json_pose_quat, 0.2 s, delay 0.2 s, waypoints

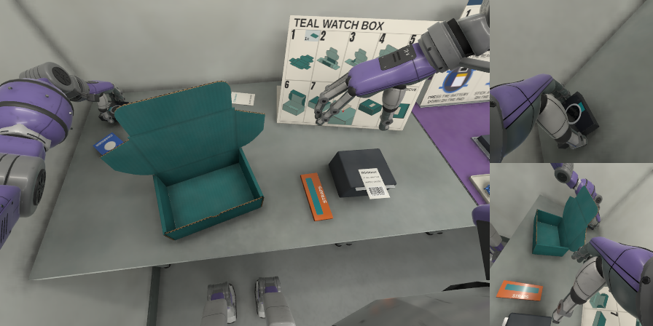R 344 -237 1091, -2 -3 -100, 29 96 -3, 96, tips 15 -12 123, 21 105 125, 4 107 126, -12 107 122. L 638 376 887, 2 7 -100, -98 21 0, 70, tips 16 -4 125, 21 -89 126, 4 -89 125, -12 -89 122. Base. Head -6 60. Camera 103 -7 1388, 50 -5 -87, -10 -99 0
{"right": {"position": [0.344, -0.237, 1.091], "rotation": [0.007, -0.148, -0.989, 0.015], "gripper": 0.096, "thumb": [0.015, -0.012, 0.123], "index": [0.021, 0.105, 0.125], "middle": [0.004, 0.107, 0.126], "ring": [-0.012, 0.107, 0.122]}, "left": {"position": [0.638, 0.376, 0.887], "rotation": [0.029, -0.628, 0.777, 0.022], "gripper": 0.070, "thumb": [0.016, -0.004, 0.125], "index": [0.021, -0.089, 0.126], "middle": [0.004, -0.089, 0.125], "ring": [-0.012, -0.089, 0.122]}, "base": [0.000, 0.000, 0.000], "head": [-0.101, 1.050]}

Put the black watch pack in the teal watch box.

{"right": {"rotation": [0.010, -0.147, -0.989, 0.016], "index": [0.021, 0.106, 0.124], "middle": [0.004, 0.108, 0.125], "ring": [-0.012, 0.107, 0.121]}, "left": {"position": [0.638, 0.377, 0.891], "rotation": [0.028, -0.628, 0.777, 0.022], "gripper": 0.056, "thumb": [0.016, -0.022, 0.124], "index": [0.021, -0.078, 0.126], "middle": [0.004, -0.083, 0.125], "ring": [-0.012, -0.087, 0.122]}, "base": [-0.001, 0.000, 0.000], "head": [-0.103, 1.047]}
